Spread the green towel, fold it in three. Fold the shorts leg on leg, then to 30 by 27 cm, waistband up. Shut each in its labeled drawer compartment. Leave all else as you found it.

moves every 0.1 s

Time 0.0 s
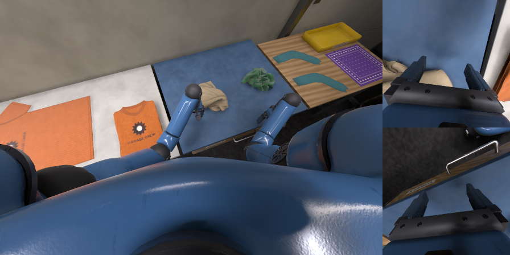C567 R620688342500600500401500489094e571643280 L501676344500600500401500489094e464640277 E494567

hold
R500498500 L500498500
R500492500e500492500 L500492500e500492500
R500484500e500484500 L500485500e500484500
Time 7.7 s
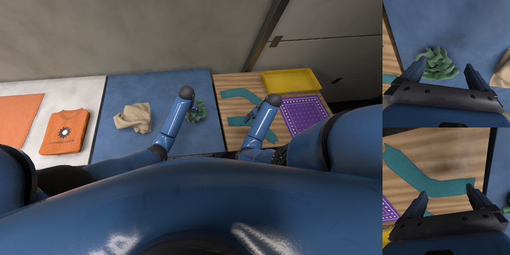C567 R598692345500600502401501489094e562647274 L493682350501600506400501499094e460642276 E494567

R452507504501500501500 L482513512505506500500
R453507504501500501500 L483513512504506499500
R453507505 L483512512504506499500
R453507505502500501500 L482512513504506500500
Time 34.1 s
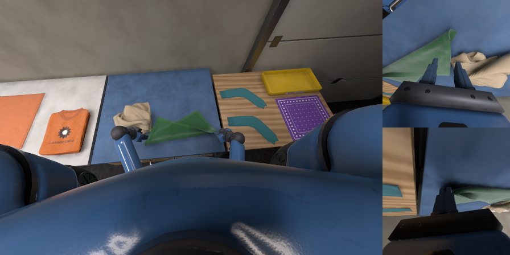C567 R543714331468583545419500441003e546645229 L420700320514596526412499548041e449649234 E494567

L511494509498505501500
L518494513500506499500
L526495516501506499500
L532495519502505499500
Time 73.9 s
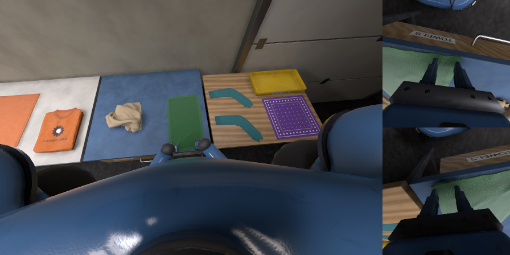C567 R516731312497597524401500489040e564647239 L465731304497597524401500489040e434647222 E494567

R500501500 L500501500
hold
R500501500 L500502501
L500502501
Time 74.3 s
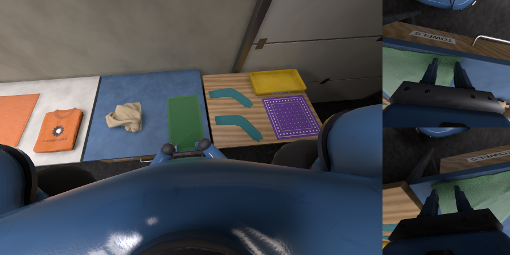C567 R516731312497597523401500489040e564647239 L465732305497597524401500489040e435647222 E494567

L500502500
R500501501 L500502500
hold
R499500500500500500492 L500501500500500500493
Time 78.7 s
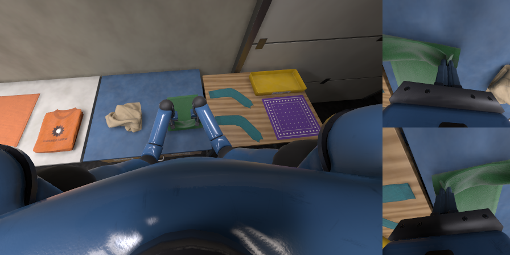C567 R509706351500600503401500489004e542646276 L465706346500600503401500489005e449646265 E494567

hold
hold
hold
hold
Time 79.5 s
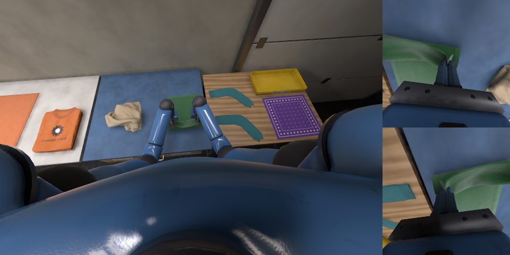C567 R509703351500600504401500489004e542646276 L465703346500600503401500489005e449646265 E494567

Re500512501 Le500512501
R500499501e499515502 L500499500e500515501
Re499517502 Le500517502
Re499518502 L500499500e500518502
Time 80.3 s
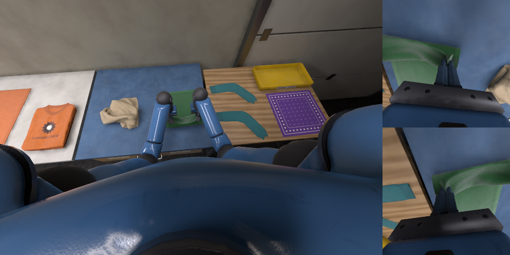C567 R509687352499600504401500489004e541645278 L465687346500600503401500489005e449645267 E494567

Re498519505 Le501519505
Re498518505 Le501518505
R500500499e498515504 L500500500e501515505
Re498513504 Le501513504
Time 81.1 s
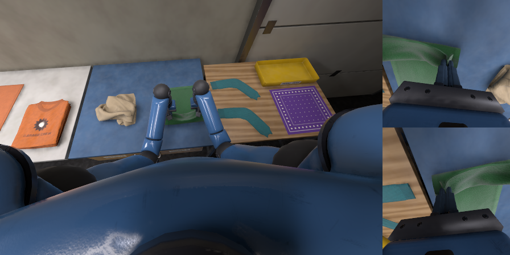C567 R509676351500600503401500489004e540645281 L465676346500600503401500489005e450645270 E494567

hold
hold
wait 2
R500502504499500500500 L499502503
R499504508 L499504508499500500500
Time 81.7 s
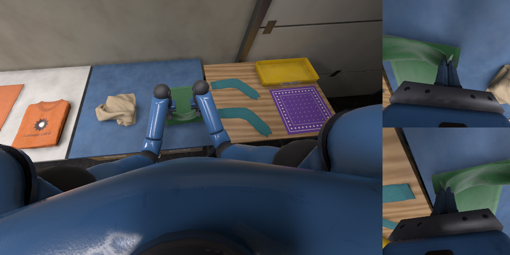C567 R509676352500600503401500489004e540645282 L465676346500600503401500489005e450645271 E494567

R499507512498500500500 L499507513498500500500
R499510515498500500500 L499510515497500500500
R498511516498500500500 L498511516497500500500
R498511515497500500500 L498511515498500500500
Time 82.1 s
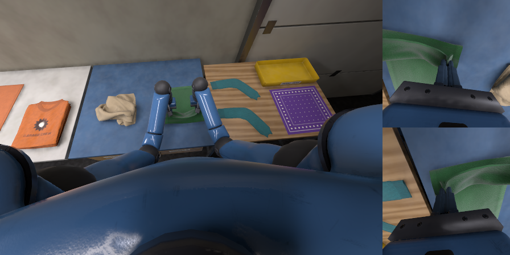C567 R508680358500600500401500489004e538642287 L464680353500600499401500489005e451642277 E494567

R499512514497500499500 L499512514498500499500
R499512513498500499500 L499512513498500499500
R499512512498500500500 L498512512498500500500
R499513512498500500500 L499513512498500500500
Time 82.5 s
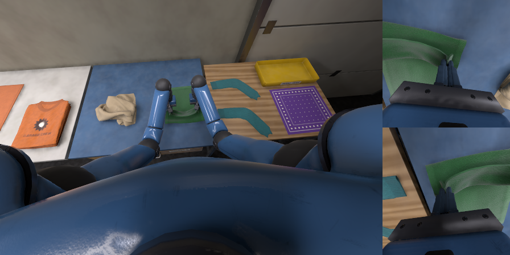C567 R508685364501600496401500489004e536639294 L464685358501600496401500489005e451640283 E494567

R499514512498500500500 L499514512498500500500
R499515511498500500500 L499515511498500500500
R499516510498500500500 L499515510498500500500
R499516509498500500500 L499516509498500500500
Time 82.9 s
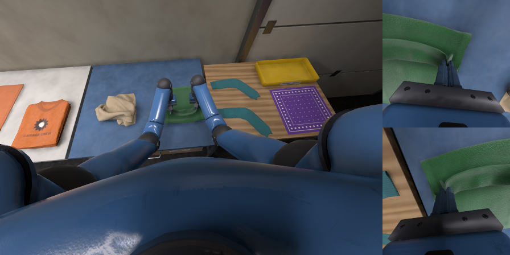C567 R507693369501600491401500489004e535636299 L463693364501600491401500489005e451636289 E494567

R500513506 L499513507
R500508505499500500500 L499509505499500499500
R500504502
hold
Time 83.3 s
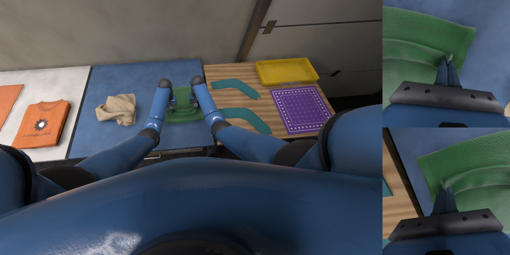C567 R507697372501599489401500489004e534634303 L463697366501599489401500489005e451634293 E494567

hold
hold
hold
R500500500
R500499499 L500499499
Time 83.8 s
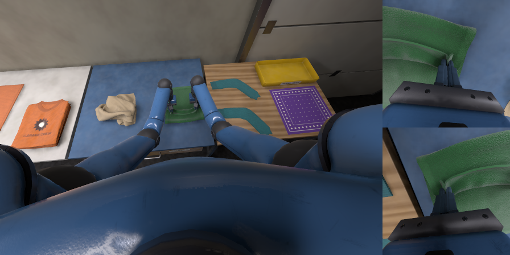C567 R507697371501599489401500489004e534634303 L463697366501599490401500489005e451634293 E494567

R500495497499500499500 L500496497499500500500
R501491494497500499500 L501492494497500500500
R501488491496500499500 L501488492496500500500
R501486490496500500500 L501486491496500500500
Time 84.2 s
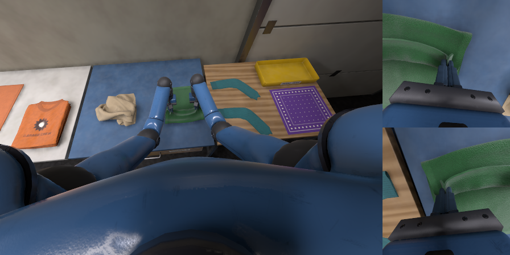C567 R507693369502599485401500489004e534634302 L463693363501599486401500489005e451634293 E494567

R501486490495500500500 L501486490495500500500
R502486490495500499500 L501486490495500499500
R502485490496500499500 L501485491495500499500
R501487491496500499500 L500487492496500500500
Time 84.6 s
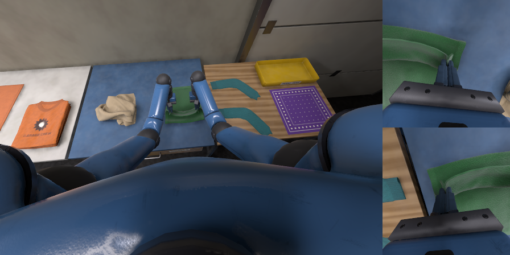C567 R508687364502598479401500489004e534635302 L464687359502598479401500489005e451634292 E494567

R501491493496500499500 L500490493497500500500
R501494496 L500494495498500500500
hold
L500500500499500500500
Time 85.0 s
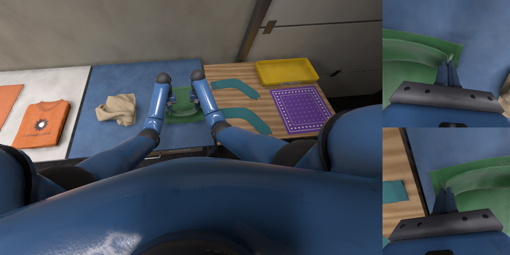C567 R508685363503597476401501489004e534634302 L464685358502597476401500489005e451634292 E494567

hold
hold
R499500499500500500536 L500499500500500500536
hold
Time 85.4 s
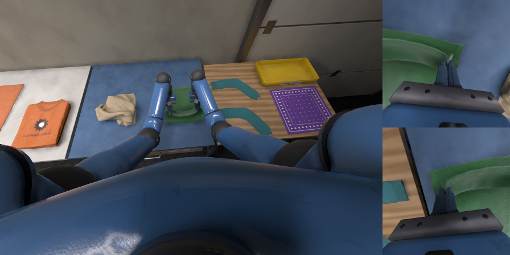C567 R508685363503597476401500489004e534634302 L464685358502597476401500489005e451634293 E494567

hold
hold
hold
hold
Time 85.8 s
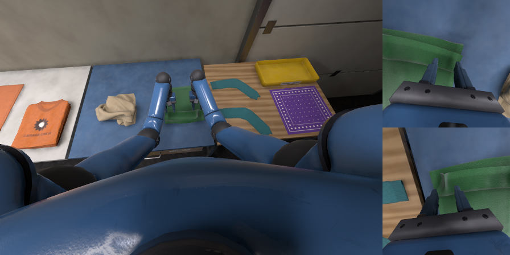C567 R508685363503597476401501489040e534634302 L464685358502597476401500489041e451634293 E494567

hold
L500500499
R501498503501500500500 L500499502502500500500
R501496507504500501500 L499497506504500500500
R501493511507500501500 L497494511507500501500
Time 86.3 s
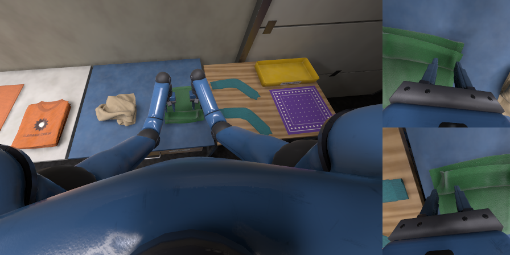C567 R508684364503597478401500489040e534634302 L464684359502597478401500489041e451634293 E494567

R501491515510499501500 L495491515510500501500
R501490519512499501500 L494489518512500501500
R501490519512500501500 L494489519513500501500
R501490520512500502500 L494489519513500501500
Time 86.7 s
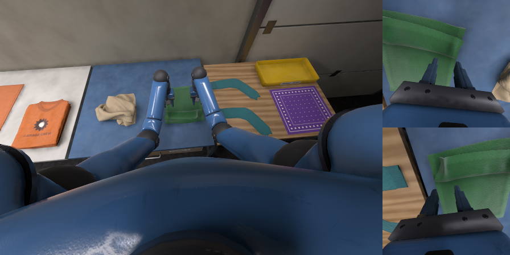C567 R509680372501600495401500489040e535635301 L461680367501600496401500489041e450635291 E494567

R501489520513500502500 L494489519512500501500
R501490517511500501500 L495490517511500501500
R500492513508500501500 L496493513508500501500
R500495508506500501500 L497495508505500501500
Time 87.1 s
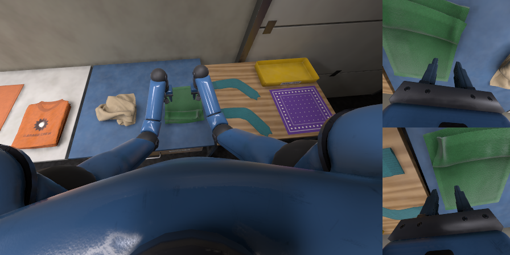C567 R509676380498599511401500488040e535636300 L459676374499599512401500489041e450636290 E494567

R500498503
hold
R500500500 L500500500
hold
R500501497 L500501497
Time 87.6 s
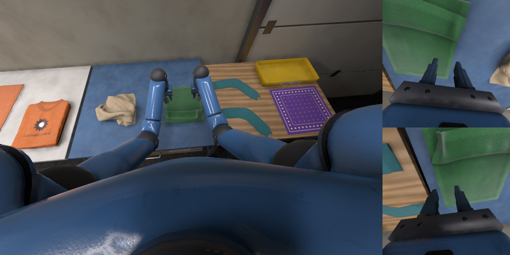C567 R509675381498599514401500488040e536636299 L458675375499599514401500489041e450636290 E494567

R500503493 L501503493501500500500
R500505487501500500500 L502505487502500500500
R501507482502500500500 L502507482502500500500
R501508478502500500500 L501509479502500500500
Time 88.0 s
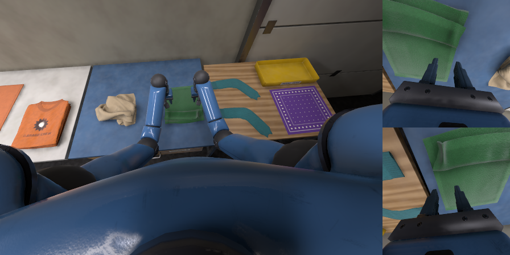C567 R509678374498599516401500488040e537640294 L459678369499599516401500489041e450639284 E494567

R500509478502500500500 L501509478502500500500
R500509478502501500500 L502509478502500501500
R501509478502501500500 L502510479502500501500
R501509479502500500500 L501510479502500500500
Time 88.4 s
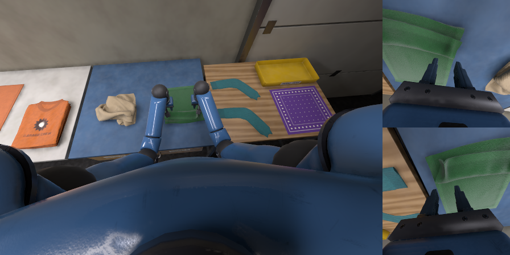C567 R510682364498598519401500489040e540644283 L460682359498598520401500489041e449644272 E494567

R500509479502500500500 L501509478502500500500
R500509478502500500500 L502509478502500500500
R501509478502500500500 L502509479502500500500
R501508481502500500500 L501508481502500500500
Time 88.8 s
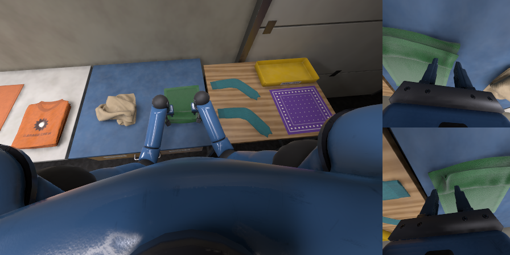C567 R510686356498597522401500489040e543647273 L460686351498597523401500489041e448648261 E494567

R500507486 L501507486
R500504491501500500500 L501504492501500500500
hold
L500500500
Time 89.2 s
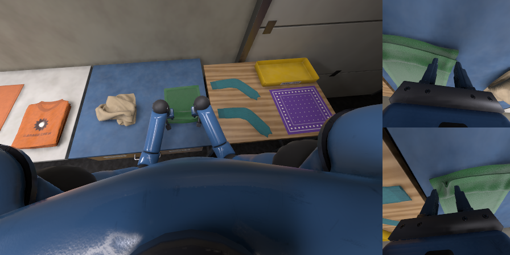C567 R510687352498597524401501489040e545648268 L461688347498597524401500489041e447648256 E494567

L500500500
R500500500
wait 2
L500499499
hold
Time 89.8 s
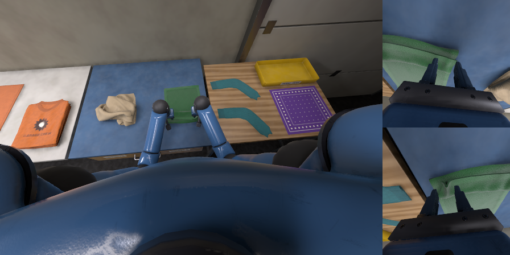C567 R510688352498597524401501489040e545648268 L461688346498597524401500489041e447648256 E494567

hold
hold
R500501500500500500496 L499501503499500500496
R500502501 L498503506498500500500
R499504503499500500500 L498504509497500500500
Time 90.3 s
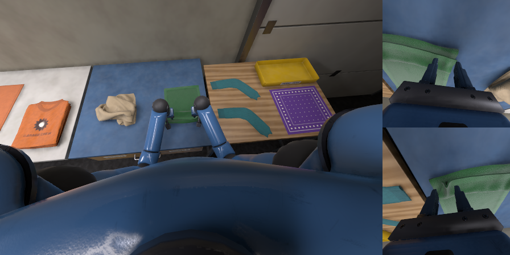C567 R510688352498597524401501489040e545648268 L460688348498597523401500489041e447648258 E494567

R499505503 L497506511497500500500
R500506503499500500500 L497507511496500500500
R500506502498500501500 L497508508496500500500
R499507501 L498508506496500499500
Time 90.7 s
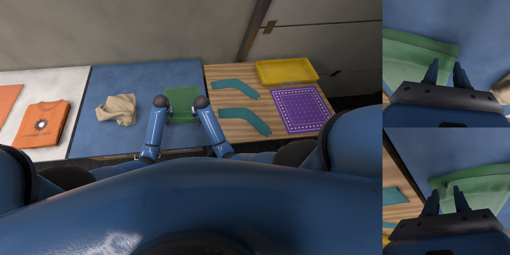C567 R510691353498598521401500489036e544648269 L459692352498599517401500489037e448647264 E494567

R499507501499500500500 L499509503497500499500
R500508500 L500510501498500500500
R500509500 L500511500
R500510499 L500511500
